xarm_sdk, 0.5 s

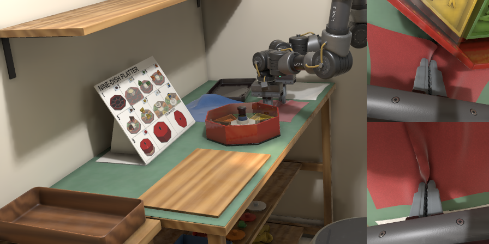R 362 -126 13, 0 0 -100, 99 -12 0, 3. L 381 50 13, 0 0 -100, 99 -12 0, 2. Base. Camera -71 2077 695, 35 -88 -31, -94 -33 -10
right.set_servo_cartesian([361.6, -125.6, 13.2, 179.9, 0.0, 83.1])
right.set_gripper_position(20)
left.set_servo_cartesian([381.1, 50.3, 13.2, -180.0, -0.2, 83.0])
left.set_gripper_position(17)
base.move(0.0, 0.0, 0.0)

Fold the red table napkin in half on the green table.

right.set_servo_cartesian([361.2, -126.6, 10.2, 180.0, 0.0, 83.1])
right.set_gripper_position(0)
left.set_servo_cartesian([382.8, 50.2, 11.0, -180.1, -0.2, 83.1])
left.set_gripper_position(41)
